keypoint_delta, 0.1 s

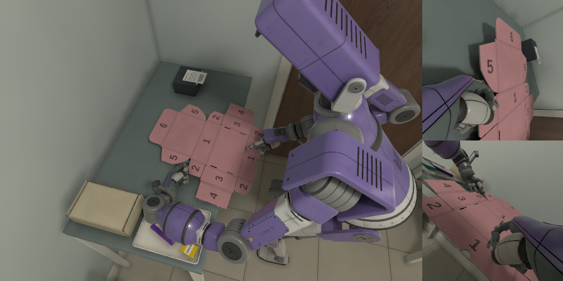R 207 933 588, -33 94 2, -94 -33 5, 0, tips 33 78 95, 29 109 121, 5 40 64, -10 38 59. L -69 888 469, 87 5 49, 43 -59 -69, 0, tips 32 -78 95, 29 -110 121, 6 -40 64, -10 -37 58. Base. Camera 1670, 0 83 56, 100 1 0

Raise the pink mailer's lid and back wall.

R449495485506501500506502500t500500501i500501500m500500500r500500501 L500500500t500500499i500500500m500500500r500500500 B500500500
